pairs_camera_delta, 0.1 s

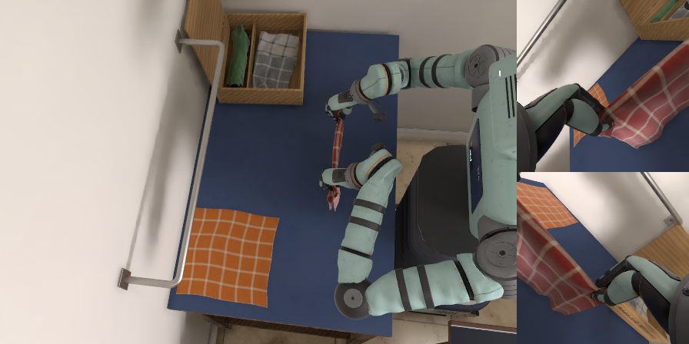R 216 -149 1326, 5 41 91, -99 -9 10, 0, tips 12 30 105, 21 38 104, 5 41 106. L 191 34 1251, 6 35 94, 99 10 -10, 0, tips 12 -29 104, 15 -40 104, 3 -39 105. Base. Camera 1364, -9 -38 -92

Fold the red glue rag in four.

R: thumb thumb_x=+3 thumb_y=+16 thumb_z=-5 index index_x=-4 index_y=-7 index_z=-4 middle middle_x=+0 middle_y=-6 middle_z=-3 | L: position x=+0 y=+0 z=+0 thumb thumb_x=+2 thumb_y=-12 thumb_z=-4 index index_x=+1 index_y=+10 index_z=-5 middle middle_x=+1 middle_y=+3 middle_z=-2 | base forward=+0 left=+0 turn_left=+0.0
